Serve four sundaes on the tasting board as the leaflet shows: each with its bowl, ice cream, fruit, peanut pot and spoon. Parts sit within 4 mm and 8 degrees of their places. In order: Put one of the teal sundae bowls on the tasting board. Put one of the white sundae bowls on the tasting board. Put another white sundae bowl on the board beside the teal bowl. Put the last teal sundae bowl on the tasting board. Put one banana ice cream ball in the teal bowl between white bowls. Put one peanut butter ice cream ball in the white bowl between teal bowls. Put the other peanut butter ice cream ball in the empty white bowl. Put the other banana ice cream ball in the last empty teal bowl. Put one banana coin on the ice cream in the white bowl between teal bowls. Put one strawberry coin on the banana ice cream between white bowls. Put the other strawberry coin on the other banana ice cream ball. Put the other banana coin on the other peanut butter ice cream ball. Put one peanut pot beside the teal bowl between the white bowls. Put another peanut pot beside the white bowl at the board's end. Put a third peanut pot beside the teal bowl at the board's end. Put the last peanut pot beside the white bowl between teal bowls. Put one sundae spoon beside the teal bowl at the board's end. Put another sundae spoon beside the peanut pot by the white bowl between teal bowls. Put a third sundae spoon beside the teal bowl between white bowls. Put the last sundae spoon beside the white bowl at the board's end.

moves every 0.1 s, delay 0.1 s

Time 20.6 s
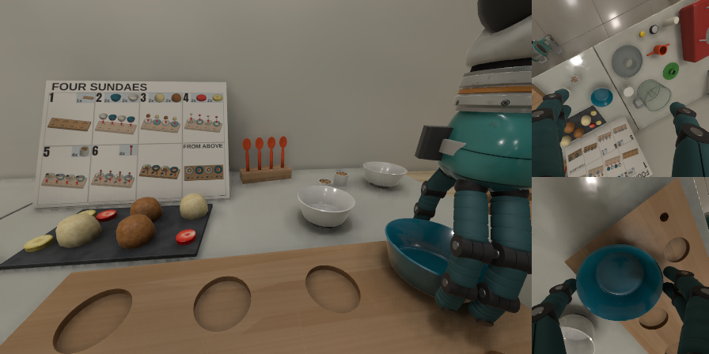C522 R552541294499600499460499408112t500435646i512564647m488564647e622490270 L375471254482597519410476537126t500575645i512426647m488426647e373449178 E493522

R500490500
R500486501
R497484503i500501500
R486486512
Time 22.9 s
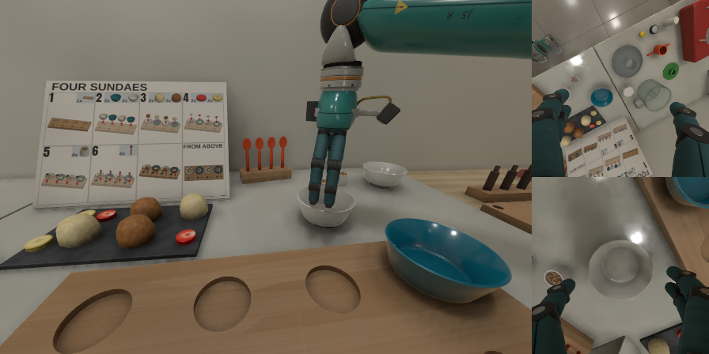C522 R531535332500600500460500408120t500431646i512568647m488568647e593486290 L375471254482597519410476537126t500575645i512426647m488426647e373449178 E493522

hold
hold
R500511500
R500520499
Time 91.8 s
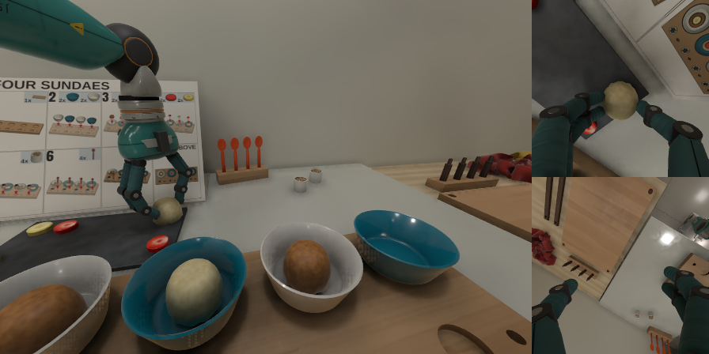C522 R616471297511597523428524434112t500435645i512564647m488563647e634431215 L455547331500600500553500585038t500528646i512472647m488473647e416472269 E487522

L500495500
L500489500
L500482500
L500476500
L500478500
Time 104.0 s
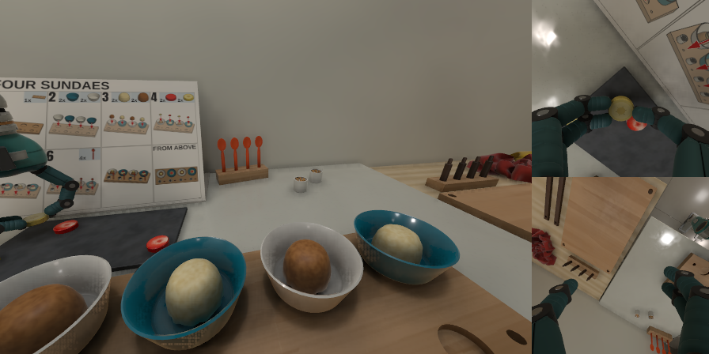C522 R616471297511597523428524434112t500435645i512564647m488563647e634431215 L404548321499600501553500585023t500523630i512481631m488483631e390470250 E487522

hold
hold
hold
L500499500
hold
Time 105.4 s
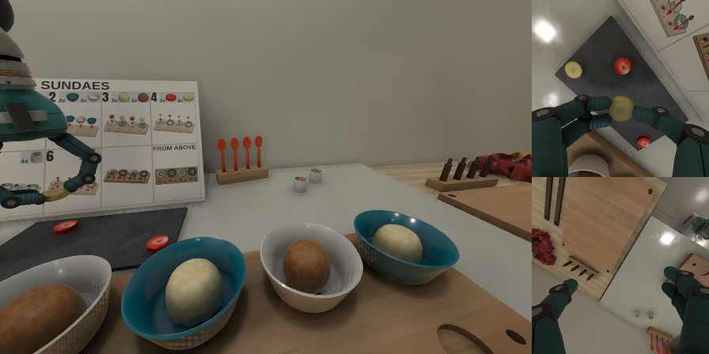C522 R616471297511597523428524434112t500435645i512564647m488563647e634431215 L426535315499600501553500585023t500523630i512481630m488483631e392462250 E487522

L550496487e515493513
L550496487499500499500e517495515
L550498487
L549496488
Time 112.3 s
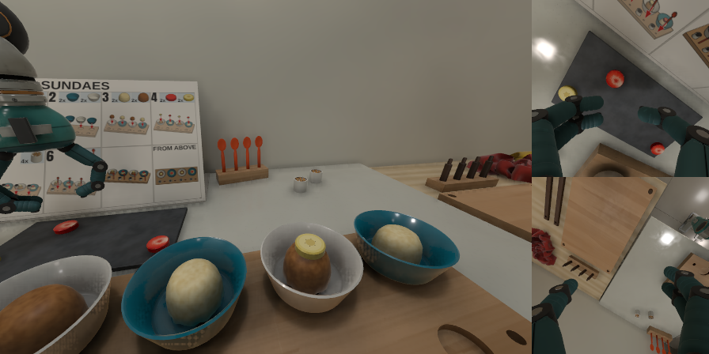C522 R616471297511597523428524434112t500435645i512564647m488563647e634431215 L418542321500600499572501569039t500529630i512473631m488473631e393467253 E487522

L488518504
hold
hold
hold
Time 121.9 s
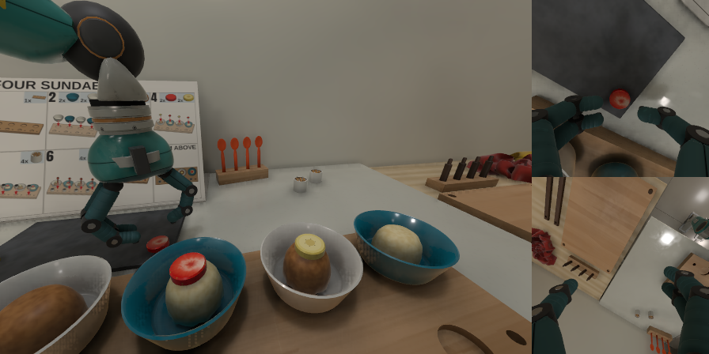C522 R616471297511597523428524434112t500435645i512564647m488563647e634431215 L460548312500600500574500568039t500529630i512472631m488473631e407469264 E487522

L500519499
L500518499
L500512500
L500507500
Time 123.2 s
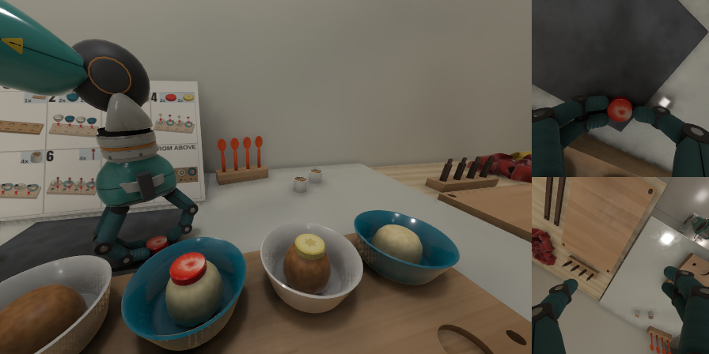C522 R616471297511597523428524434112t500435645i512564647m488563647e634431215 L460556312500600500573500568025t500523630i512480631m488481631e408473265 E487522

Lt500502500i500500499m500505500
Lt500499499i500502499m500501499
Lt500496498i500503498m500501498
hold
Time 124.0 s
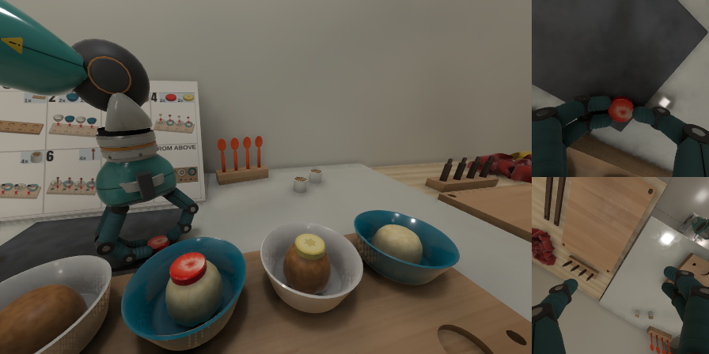C522 R616471297511597523428524434112t500435645i512564647m488563647e634431215 L460556312500600500573500568023t500523629i512481631m488483630e408473265 E487522

L500499500
hold
L500496500
L500494500
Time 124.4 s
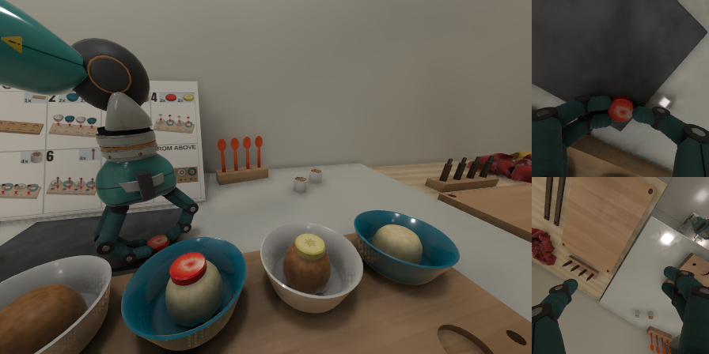C522 R616471297511597523428524434112t500435645i512564647m488563647e634431215 L460555312500600500573500568023t500522629i512481631m488483630e408473265 E487522

L500491500
L500489500
L500485500
L500483500
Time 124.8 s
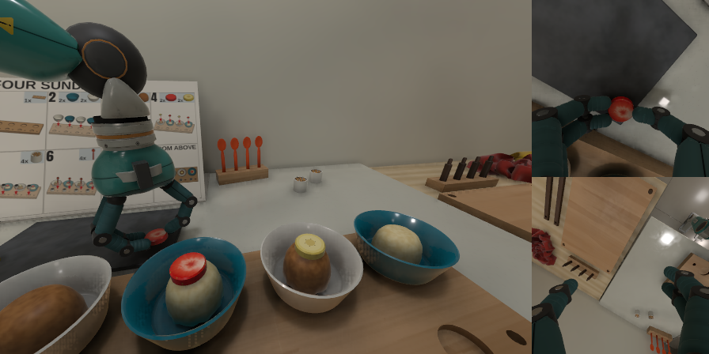C522 R616471297511597523428524434112t500435645i512564647m488563647e634431215 L460551312500600500573500568023t500522629i512481631m488483630e407470264 E487522

L500489500
hold
hold
hold
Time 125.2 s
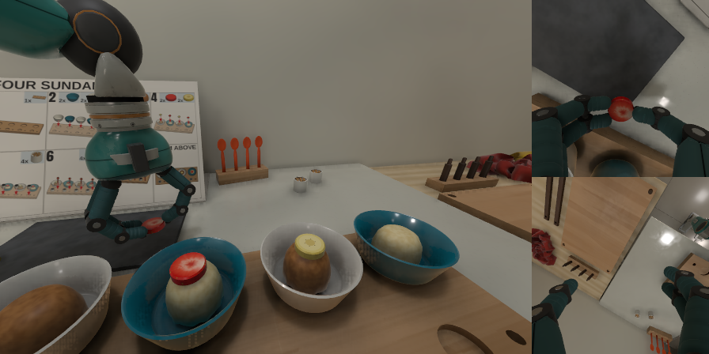C522 R616471297511597523428524434112t500435645i512564647m488563647e634431215 L460547312500600500573500568023t500522629i512481631m488483630e407468264 E487522

L514485498
L529471496
L542471494
L549481492e532487515
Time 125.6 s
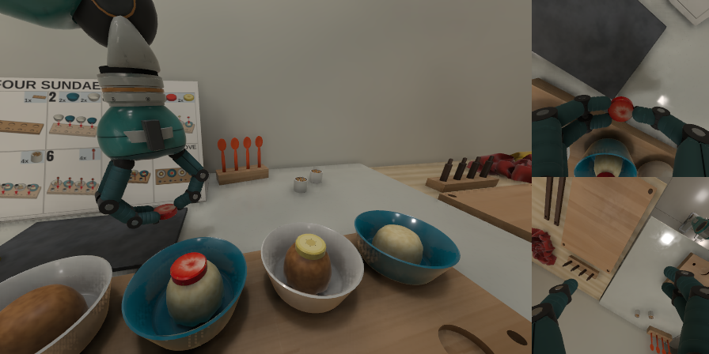C522 R616471297511597523428524434112t500435645i512564647m488563647e634431215 L472538310500600500573500568023t500522629i512481631m488483630e413464267 E487522

L552488492
L553492492
L553494492
L554495492
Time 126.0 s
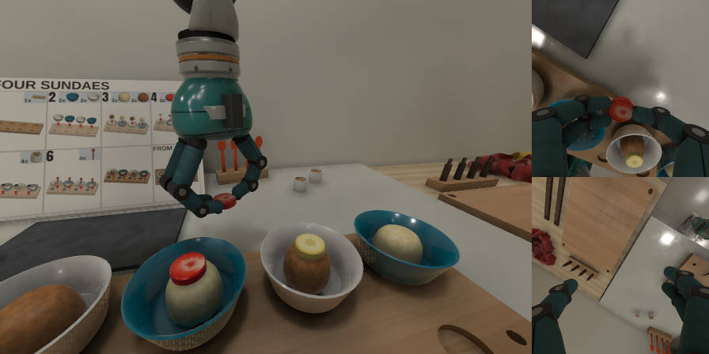C522 R616471297511597523428524434112t500435645i512564647m488563647e634431215 L492534307500600500573500568023t500522629i512481631m488483630e425461272 E487522

L554496492
L554496493
L553496493
L553496492
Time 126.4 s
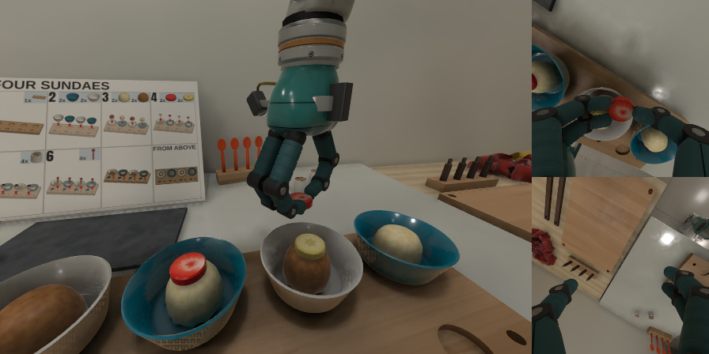C522 R616471297511597523428524434112t500435645i512564647m488563647e634431215 L519532304500600500573500568023t500522629i512481631m488483630e451461276 E487522

L554496492
L552498492t500496500i500505498
L540508494
L526517496t500495499i500506497m500504499
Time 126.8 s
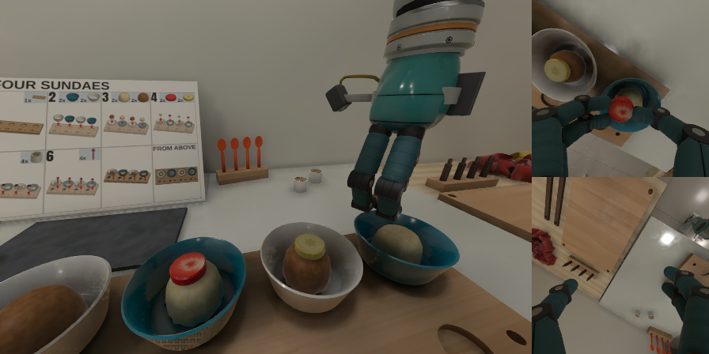C522 R616471297511597523428524434112t500435645i512564647m488563647e634431215 L539531301500600500573500568023t500522629i512481631m488483630e468462274 E487522

L512513499
L503505500
Lt500496498m500503499
Li500505498
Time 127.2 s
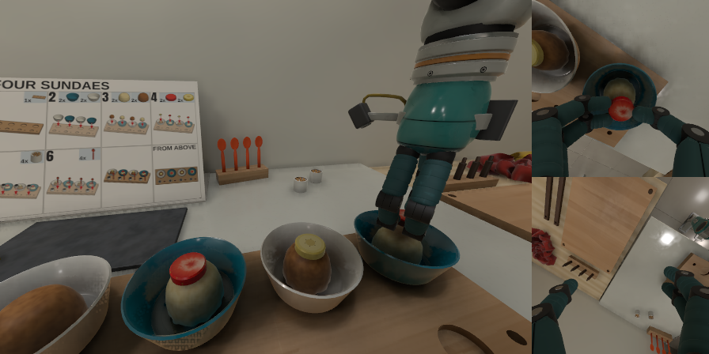C522 R616471297511597523428524434112t500435645i512564647m488563647e634431215 L544536300500600501573500568023t500522630i512482631m488483631e475466273 E487522

hold
L499503500500500498500
L498505499501500496500
L498507499501500497500
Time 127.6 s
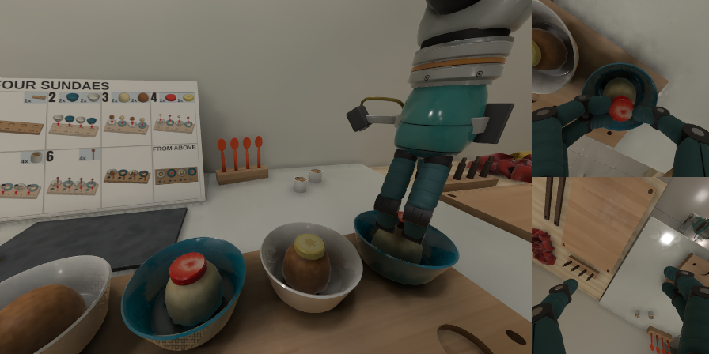C522 R616471297511597523428524434112t500435645i512564647m488563647e634431215 L543537300503600501573497568023t500522630i512481631m488483631e472466274 E487522

L499507500
hold
L501501500
hold
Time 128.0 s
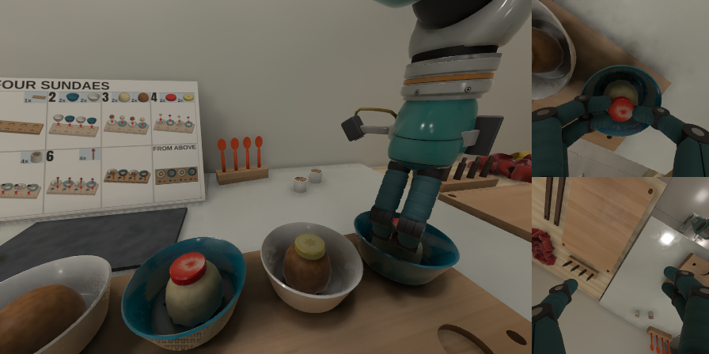C522 R616471297511597523428524434112t500435645i512564647m488563647e634431215 L543539300504600502573496568023t500522630i512481631m488483631e472467274 E487522

hold
Lt500497499i500504498m500502499
Lt500499500i500501500m500501500
Lt500501500i500499500m500499500
Lt500502500i500498500m500498500
Lt500504500i500496500m500496500
Lt500505500i500495500m500495500
Lt500503500m500494500
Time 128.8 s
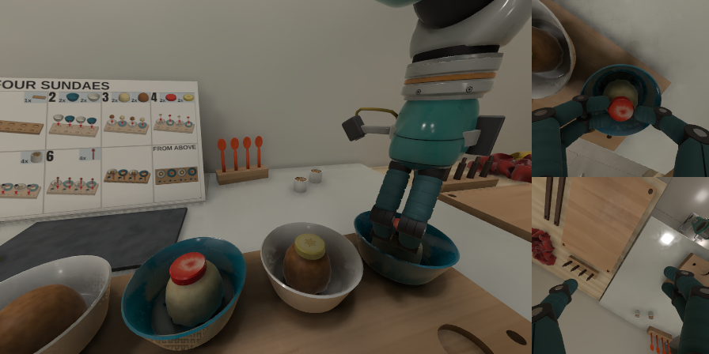C522 R616471297511597523428524434112t500435645i512564647m488563647e634431215 L543539300504600502573496568030t500526630i512478631m488480631e472467274 E487522

Lt500500499
hold
hold
Lt500499500
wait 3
L500495500t500503500i500497499m500497499
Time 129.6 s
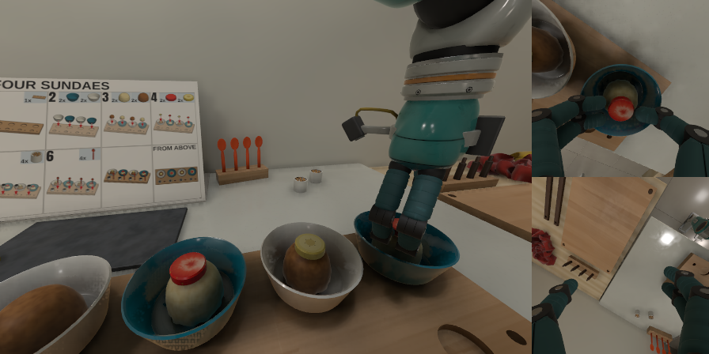C522 R616471297511597523428524434112t500435645i512564647m488563647e634431215 L543539300504600502573496568033t500526629i512476631m488475631e472467274 E487522

L499489500
L494486500500501500500t500502500i500497500
L486485501m500499500
L472485501500503500500
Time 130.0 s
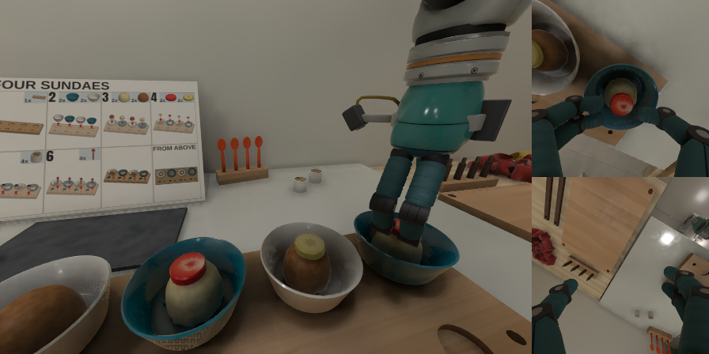C522 R616471297511597523428524434112t500435645i512564647m488563647e634431215 L541534300504600502574496568038t500528629i512473630m488473630e468464274 E487522

L459487501500504500500
L451490501499505500500
L449493501499505501500
L449496501499506501500
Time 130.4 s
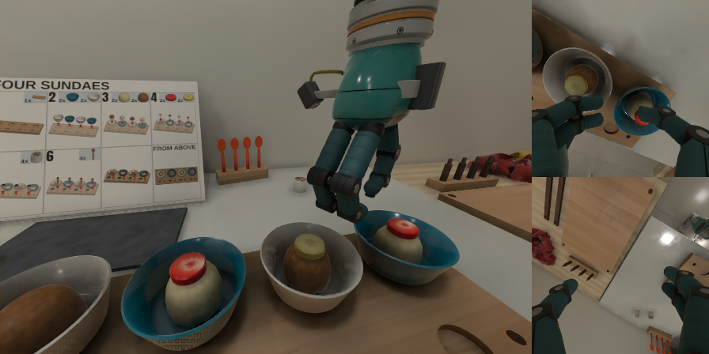C522 R616471297511597523428524434112t500435645i512564647m488563647e634431215 L526529300504600501577496564038t500528629i512473631m488473630e453460276 E487522

L449498501500506501500
L448500501500505501500
L448501502499505501500
L448501502499506501500
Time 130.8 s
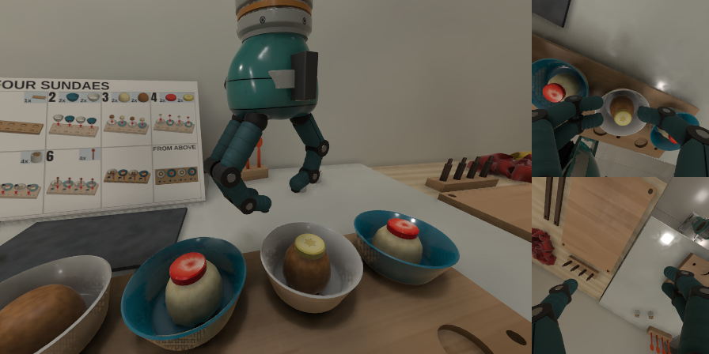C522 R616471297511597523428524434112t500435645i512564647m488563647e634431215 L500528301503600501583497556038t500528629i512473631m488473630e427459272 E487522

L449500501500506500500e459496483
L449500501500505500500
L449500501500505501500
L449500502500505501500
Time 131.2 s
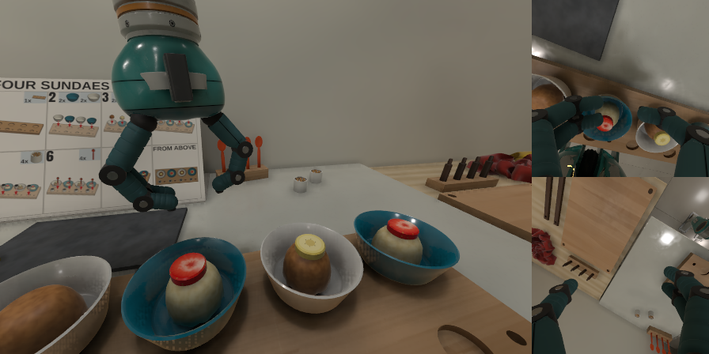C522 R616471297511597523428524434112t500435645i512564647m488563647e634431215 L477528301503600500587497549038t500528629i512473631m488473630e409458264 E487522

L449500502500505501500
L448500501500505501500
L449500501500505501500
L449500502500506501500
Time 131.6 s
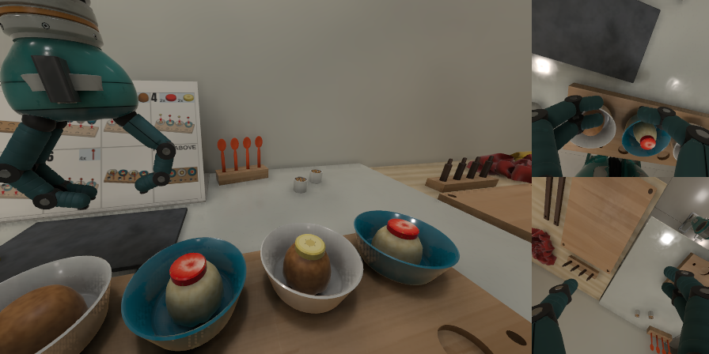C522 R616471297511597523428524434112t500435645i512564647m488563647e634431215 L454528301502600500591498542038t500528629i512473631m488473630e395459253 E487522

L449501502500506501500
L449503501500505501500e480499476
L449506501500505501500e483499477
L450511501500506500500
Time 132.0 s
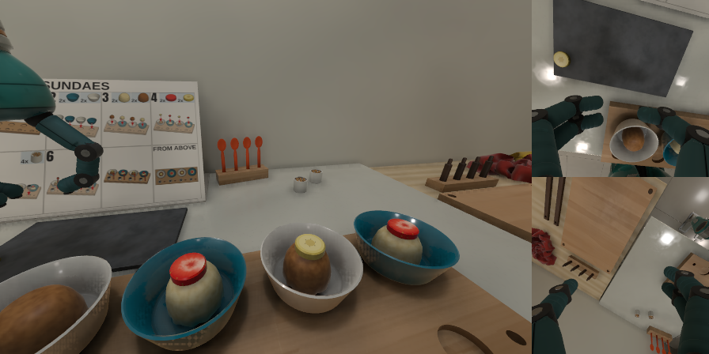C522 R616471297511597523428524434112t500435645i512564647m488563647e634431215 L432529302501600500594499534038t500528629i512473631m488473630e386459242 E487522

L453518501500506500500
L457527501500505501500
L462532502501505501500
L472533501501504501500
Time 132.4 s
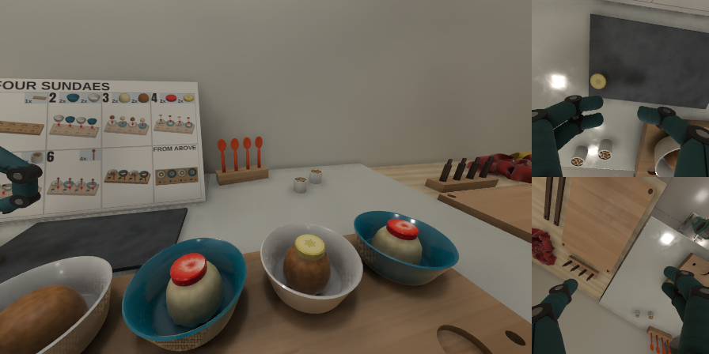C522 R616471297511597523428524434112t500435645i512564647m488563647e634431216 L413537302501600499596499526038t500528629i512473631m488473630e381463237 E487522

L481529500500503501500
L490517500
hold
hold
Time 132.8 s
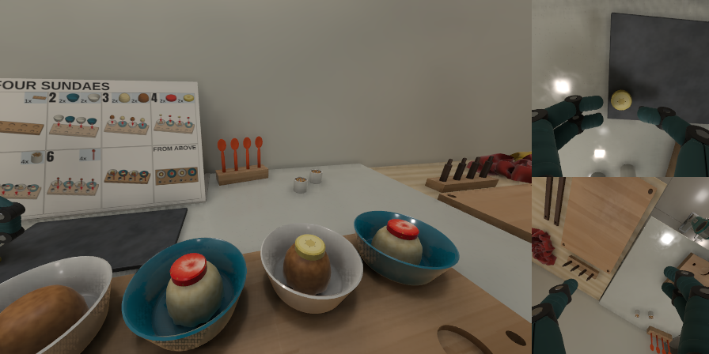C522 R616471297511597523428524434112t500435645i512564647m488563647e634431215 L404549302500600499598500522038t500528629i512473631m488473630e380469235 E487522

L501500500
hold
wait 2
L501500500
hold
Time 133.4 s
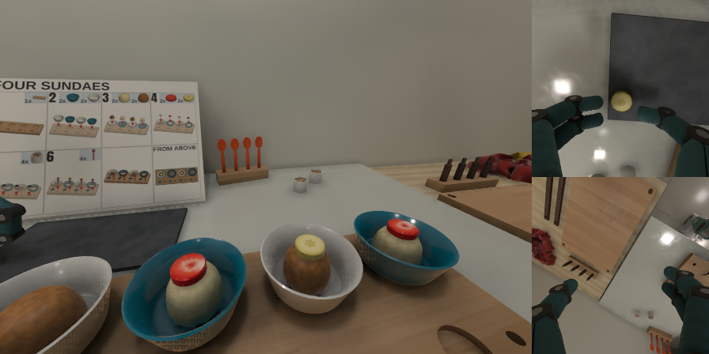C522 R616471297511597523428524434112t500435645i512564647m488563647e634431215 L404549302500600499598500522038t500528629i512473631m488473630e380469235 E487522

hold
hold
L501508499501499500500
L502516498
L501517498
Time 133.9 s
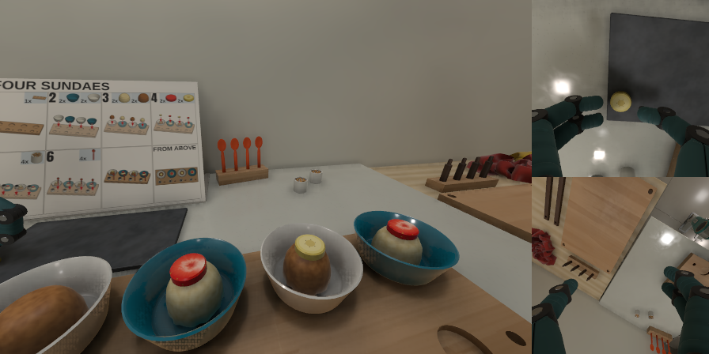C522 R616471297511597523428524434112t500435645i512564647m488563647e634431215 L404550302500600500597500522038t500528629i512473631m488473630e380469235 E487522

L500513500
L499507500
hold
hold
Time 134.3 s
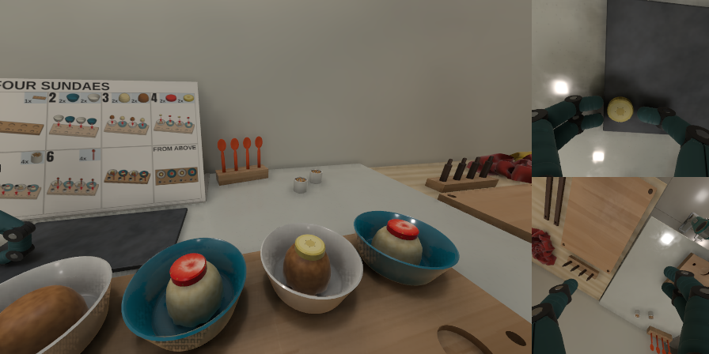C522 R616471297511597523428524434112t500435645i512564647m488563647e634431215 L405556302500600500597500523038t500528629i512473631m488473630e380472236 E487522

hold
Lt500494500i500505500m500505500
hold
Li500505500m500505500
Li500505500m500505500
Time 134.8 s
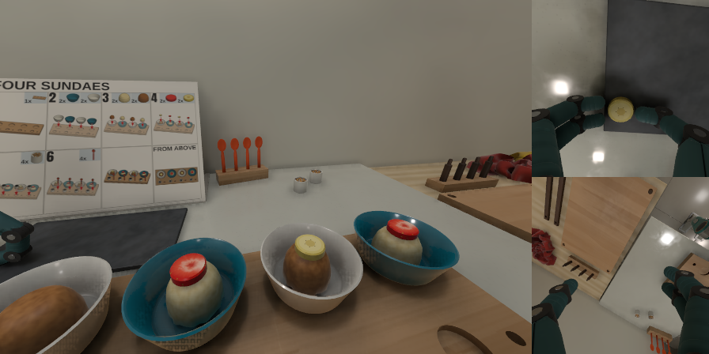C522 R616471297511597523428524434112t500435645i512564647m488563647e634431215 L405556302500600500597500523030t500524629i512476631m488476630e380472236 E487522

Lt500499500i500505500m500505500
Lt500498500i500505500m500505500
Lt500497500i500505500m500505500
Lt500501500i500501500m500500501
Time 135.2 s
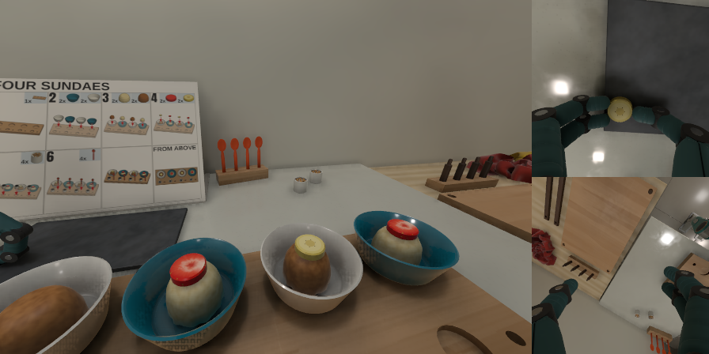C522 R616471297511597523428524434112t500435645i512564647m488563647e634431215 L405556302500600500597500523023t500522630i512481631m488482631e380472236 E487522

Lt500499499i500501499m500501499
Lt500497498i500503498m500502498
Lt500495498i500504498m500504498
hold
Lt500495498i500505498m500505498
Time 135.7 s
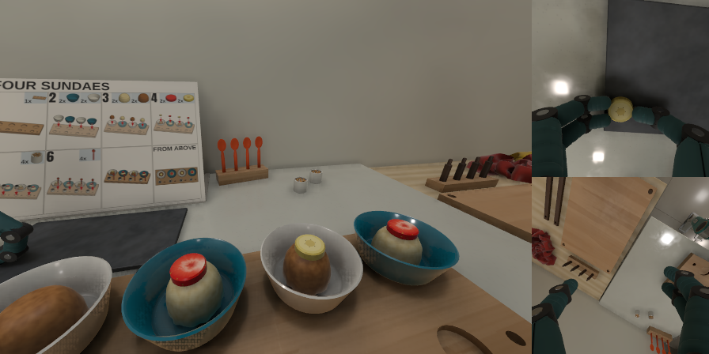C522 R616471297511597523428524434112t500435645i512564647m488563647e634431215 L405556302500600500597500523023t500522629i512481631m488482630e380472236 E487522

Lt500495498
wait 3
L500499500
L500498500
L500495500
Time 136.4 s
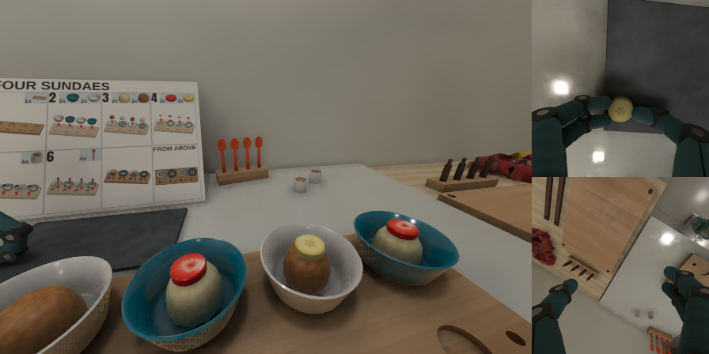C522 R616471297511597523428524434112t500435645i512564647m488563647e634431215 L405556302500600500597500523023t500522629i512481631m488482630e380472236 E487522

L500492500
L500490500
L500487500
L500483500e499489498
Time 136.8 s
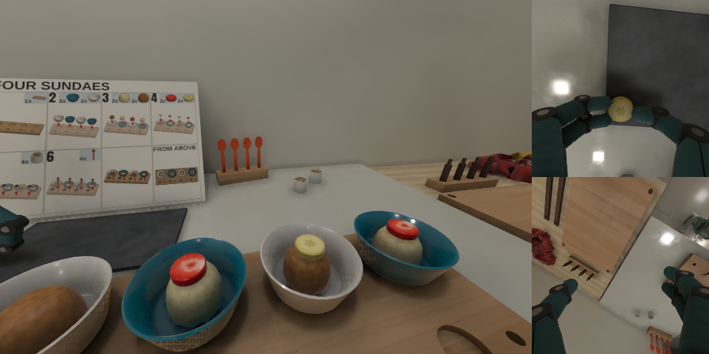C522 R616471297511597523428524434112t500435645i512564647m488563647e634431215 L405551302500600500597500523023t500522629i512481631m488482630e380470235 E487522

L500485500e500490499
L500493500
hold
hold
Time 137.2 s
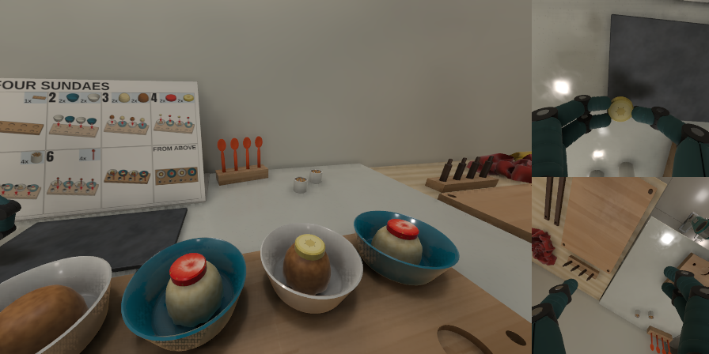C522 R616471297511597523428524434112t500435645i512564647m488563647e634431215 L405547302500600500597500523023t500522629i512481631m488482630e380467235 E487522

hold
L511484495500505500500
L523469489500510500500
L534470484500512500500
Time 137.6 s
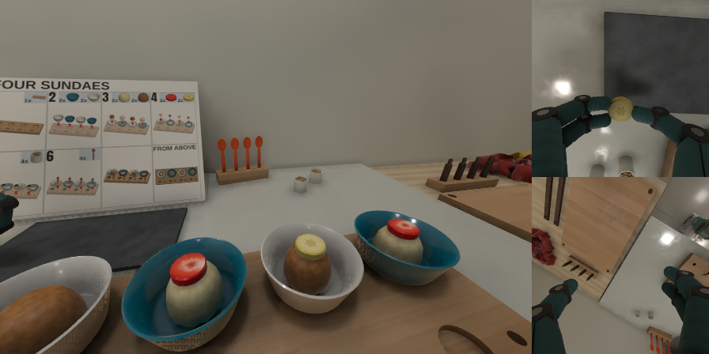C522 R616471297511597523428524434112t500435645i512564647m488563647e634431215 L410540300500600501599500515023t500522629i512481631m488482630e380464233 E487522

L542480480500512500500
L545487478500513500500
L547491478499514500500
L548493478499514500500e509494514
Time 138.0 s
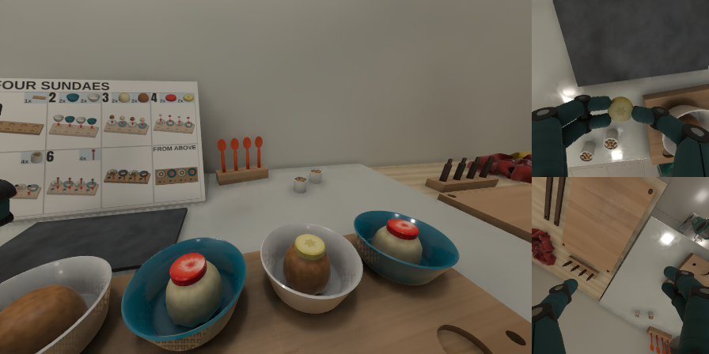C522 R616471297511597523428524434112t500435645i512564647m488563647e634431215 L426534292500600501600500498023t500522629i512481631m488482630e380461234 E487522

L548494477499513499500e511494516
L547494477499512499500e513496519
L546496478500512499500e515498522
L535506483500510500500e514504520
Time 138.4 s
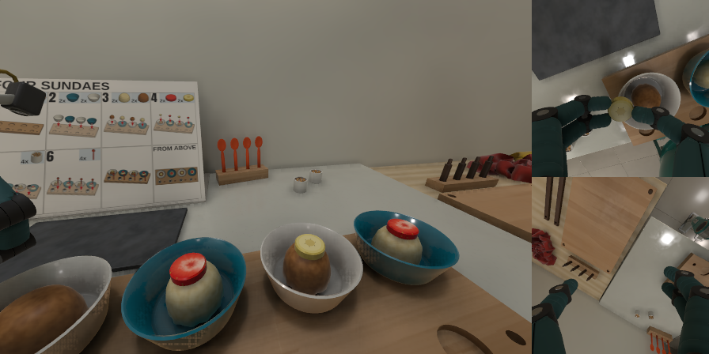C522 R616471297511597523428524434112t500435645i512564647m488563647e634431216 L448531282500600500598500478023t500522629i512482631m488482630e385458241 E487522

L523515489500506500500e511509515
L511512495500503499500
L503505498499501499500
L500501500
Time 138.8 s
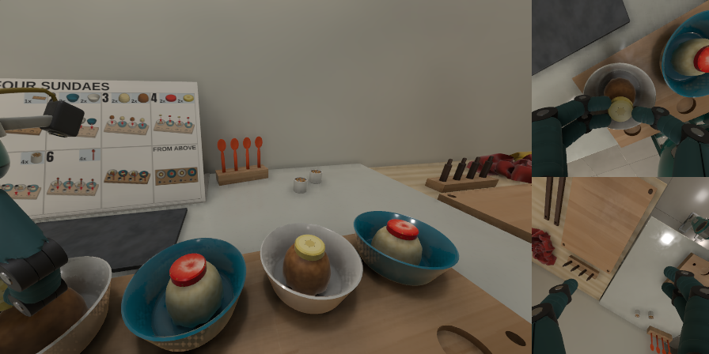C522 R616471297511597523428524434112t500435645i512564647m488563647e634431215 L456536278500600500595500470023t500522629i512482631m488482630e390461247 E487522

hold
hold
L499503501
L499506502
L499506501
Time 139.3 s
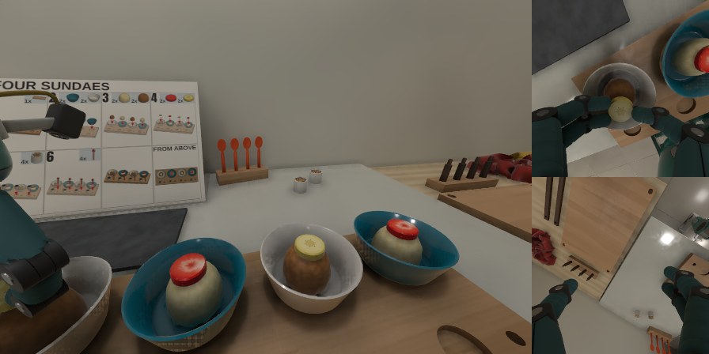C522 R616471297511597523428524434112t500435645i512564647m488563647e634431215 L456536278501600500596499470023t500522629i512482631m488482630e389461247 E487522

L500505500
L500505500
L500505500
hold
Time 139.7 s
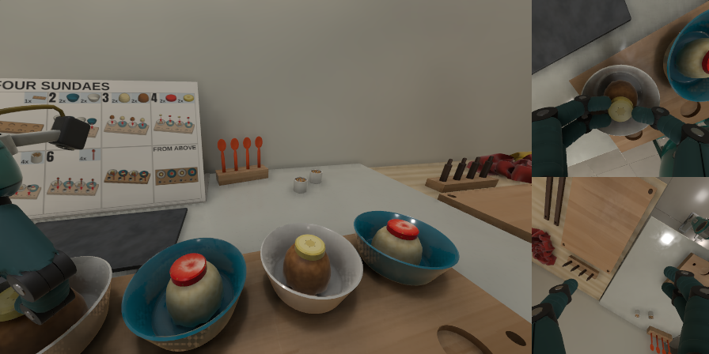C522 R616471297511597523428524434112t500435645i512564647m488563647e634431215 L456539278501600500596499470023t500522629i512482631m488482630e390463248 E487522

hold
Lt500496499i500504499m500504499
Lt500499500i500501500m500501500
Lt500501500i500499500m500499500
Lt500502500i500498500m500498500
Lt500504500i500496500m500496500
Lt500504501i500496500m500496500
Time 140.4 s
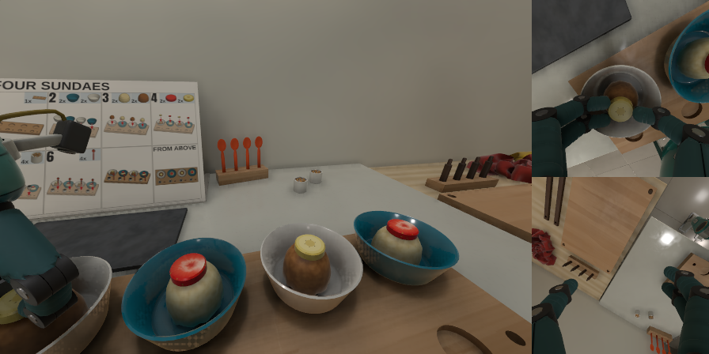C522 R616471297511597523428524434112t500435645i512564647m488563647e634431215 L456539278501600500596499470025t500523629i512480631m488481631e390463248 E487522

Lt500503500
Lt500501500i500497500m500497500
hold
Lt500499500
hold
L500496500
